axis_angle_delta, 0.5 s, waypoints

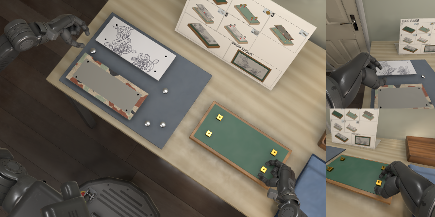R 521 -361 46, 4 59 -81, 100 -1 4, 19, tips 15 23 124, 15 69 125, 7 44 71, -10 41 65, -22 40 57. L 506 358 210, 16 -55 -82, -96 -27 0, 17, tips 15 -25 124, 15 -69 126, 7 -44 74, -10 -40 66, -21 -39 60. Base. Camera 165 -166 1498, 22 14 -97, 57 -82 1

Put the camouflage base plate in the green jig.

right position: -1.1 6.9 3.2; rotation: -0.73 -0.68 0.09 0.1; gripper: 3.7; thumb: 0.0 -1.2 0.0; index: 0.0 1.4 0.0; middle: 0.0 -0.1 0.3; ring: 0.0 0.0 0.1; little: 0.0 -0.1 0.2
left position: -0.9 0.9 -2.7; rotation: -0.08 0.16 -0.98 2.8; gripper: 3.6; thumb: 0.0 1.3 0.0; index: 0.0 -1.3 0.0; middle: 0.0 0.0 0.0; ring: 0.0 0.0 0.0; little: 0.0 0.0 0.0
base: 0.0 0.0 0.0
